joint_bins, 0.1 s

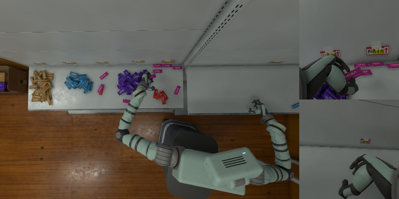R joints 2 65 10 129 76 -61 79, 468 -298 127, 16 59 -79, 96 -26 0, 22, tips 13 15 90, 13 63 92, 5 36 62. L joints 9 61 5 108 65 -55 80, 541 397 72, 33 -52 -79, -85 -53 0, 12, tips 15 -22 91, 14 -55 92, 5 -38 53. Torso joints 151. Base. Camera 333 355 1174, 4 2 -100, 19 -98 -1

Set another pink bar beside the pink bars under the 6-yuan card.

128 128 128 128 128 128 128 70 128 128 128 128 128 128 128 128 128 143 125 115 121 133 129 117 0 128 128 128 128 128 128 128 128 128 128 128 128 128
